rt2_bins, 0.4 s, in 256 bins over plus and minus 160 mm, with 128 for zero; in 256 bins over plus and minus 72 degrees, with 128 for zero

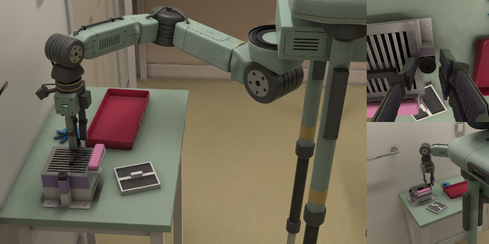R 713 73 839, 0 0 -100, -9 -100 0, 32. Base. Camera 328 1284 1690, 8 -84 -54, -100 -9 0

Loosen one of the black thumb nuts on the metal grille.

0 129 128 128 128 128 39 187 128 128 128
